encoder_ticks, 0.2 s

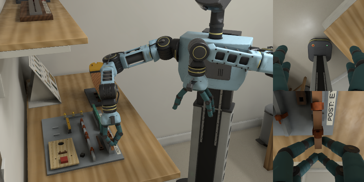R joints 54 62 -60 97 -103 76 76, 513 -303 93, 17 16 -97, -70 71 0, 6, tips 18 -12 130, 19 11 131, -19 4 131, -19 -6 131. L joints 104 18 -84 83 -78 101 -23, 474 28 311, 0 0 -100, 0 -100 0, 112, tips 19 66 131, 19 -66 131, -19 -66 131, -19 66 131. Torso joints 761. Base. Camera 1444 268 822, -82 -40 -41, -44 90 -1
2658,2759,1365,3156,871,2914,2912,6,18,-12,130,19,11,131,-19,4,131,-19,-6,131,3233,2251,1087,2997,1166,3199,1792,112,19,66,131,19,-66,131,-19,-66,131,-19,66,131,761,0,0,2048

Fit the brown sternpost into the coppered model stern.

2659,2848,1411,3226,944,2909,2897,0,18,-2,126,19,-7,122,-19,-16,119,-19,14,120,3234,2251,1087,2998,1166,3199,1792,112,19,66,131,19,-66,131,-19,-66,131,-19,66,131,761,0,0,2048
